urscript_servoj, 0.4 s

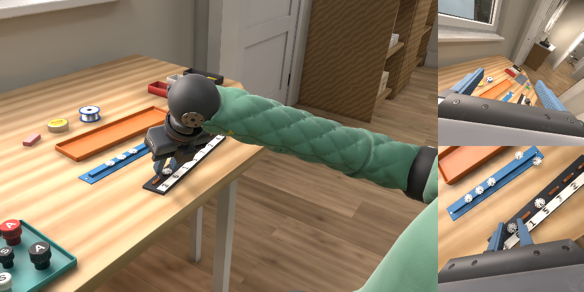R joints 62 25 -65 115 -138 98 61, 744 47 27, 49 11 -87, 21 -98 0, 26. L joints 63 59 -31 133 52 -65 -131, 703 236 404, 89 -41 -22, -39 -91 13, 110. Torso joints 523. Camera 17 237 481, 81 -34 -48, -36 -93 5
servoj([1.0812, 0.4300, -1.1380, 2.0004, -2.4045, 1.7020, 1.0700]) # right
rq_move(194) # right
servoj([1.0955, 1.0218, -0.5477, 2.3285, 0.9104, -1.1343, -2.2826]) # left
rq_move(0) # left
set_torso([0.523])

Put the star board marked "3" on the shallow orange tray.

servoj([1.0813, 0.4295, -1.1383, 1.9996, -2.4040, 1.7025, 1.0696]) # right
rq_move(217) # right
